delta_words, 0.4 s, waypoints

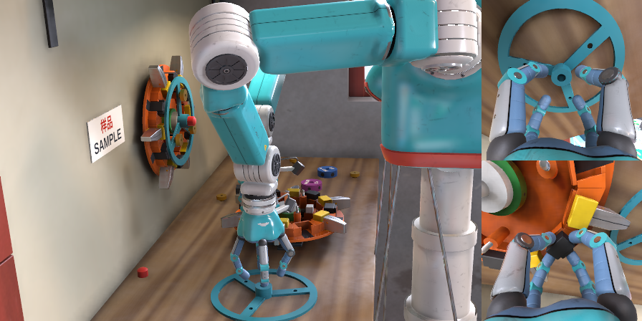R 17 514 1264, 0 100 -1, -67 -1 -74, 25, tips 0 -20 124, 22 0 124, 0 19 123, -22 0 123. L 17 542 1062, 1 100 1, 100 -1 5, 50, tips 0 32 123, 32 0 124, 0 -31 123, -31 0 123. Base. Camera 592, -1 29 96, 100 5 0

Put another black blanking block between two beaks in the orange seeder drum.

R up 8 open 11t500494500i504500500m500507499r494500500 L open 1t500500500i500500500m500500500r500500500 B500500500
